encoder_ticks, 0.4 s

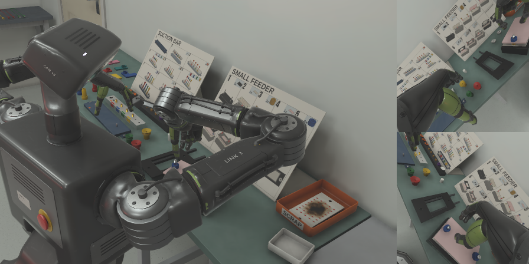R joints 103 19 -89 122 66 -85 88, 391 35 944, 0 0 -100, 95 30 0, 34, tips 15 22 124, 23 71 125, 6 72 125, -10 40 66, -21 39 60. L joints 98 91 -80 126 94 -69 11, 380 330 966, 0 0 -100, -90 43 0, 96, tips 15 9 124, 21 -103 125, 4 -102 125, -12 -103 122, -28 -102 104. Torso joints 320. Base. Camera -315 -624 1563, 66 56 -50, 67 -74 5
3220,2263,1032,3431,2799,1080,3044,34,15,22,124,23,71,125,6,72,125,-10,40,66,-21,39,60,3167,3085,1140,3483,3115,1264,2177,96,15,9,124,21,-103,125,4,-102,125,-12,-103,122,-28,-102,104,320,0,0,2048

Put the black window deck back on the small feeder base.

3222,1961,1007,3181,2820,924,3313,34,15,22,124,23,71,125,6,72,126,-10,40,66,-21,39,60,3168,3083,1141,3484,3114,1264,2180,96,15,9,124,21,-103,125,4,-102,125,-12,-103,122,-28,-103,104,320,0,0,2048
